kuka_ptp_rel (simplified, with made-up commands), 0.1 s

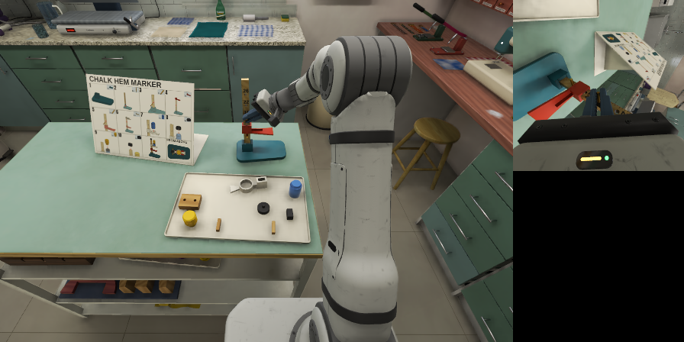R joints -2 34 93 69 51 -37, 701 180 184, 31 73 -61, -2 64 77, 6. Torso joints 516. Base. Camera 3 150 667, 68 0 -73, 0 -100 0

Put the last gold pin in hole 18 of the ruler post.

PTP_REL {A1 0.06, A2 0.03, A3 -0.03, A4 -0.02, A5 0.05, A6 -0.02}
GRIP(21.3)
